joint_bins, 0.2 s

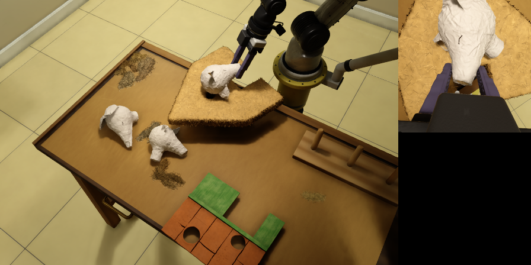R joints 41 -39 41 135 2 21 -4, 170 -145 172, 29 -23 -93, -63 -78 0, 38. Camera 872 216 983, -45 -33 -83, -56 83 -3

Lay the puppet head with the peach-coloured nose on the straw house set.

128 125 136 126 128 126 128 2
